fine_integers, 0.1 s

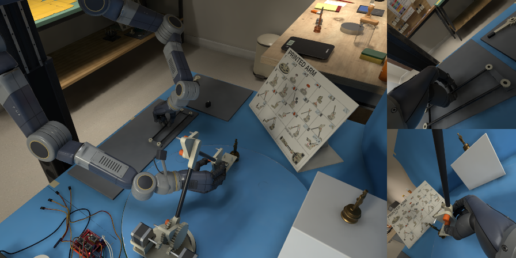R 643 31 119, 7 98 -19, 100 -7 1, 27, tips 15 26 125, 22 68 126, 4 67 126, -12 67 122, -27 69 109. L 337 221 25, 0 0 -100, 100 -6 0, 4, tips 15 -37 124, 23 -56 125, 6 -56 125, -10 -40 66, -22 -39 60. Base. Camera 901 -576 816, -37 67 -65, 88 48 -1
64270,3096,11860,-14059,-13213,-11699,2667,1498,2557,12464,2160,6769,12562,414,6679,12551,-1233,6704,12204,-2734,6901,10887,33713,22085,2470,22818,21581,-2,433,1490,-3683,12373,2318,-5634,12477,611,-5597,12506,-997,-4014,6563,-2156,-3895,5951,0,0,0

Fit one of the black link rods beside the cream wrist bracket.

64257,3092,11884,-14044,-13235,-11721,1169,1587,4637,11876,2067,5161,12070,383,6350,12435,-1231,6711,12201,-2742,6917,10889,33711,22079,2470,22817,21581,-3,0,1890,-6483,11173,2118,-4334,11977,511,-4197,11806,-998,-4014,6273,-2068,-3894,5662,0,0,0
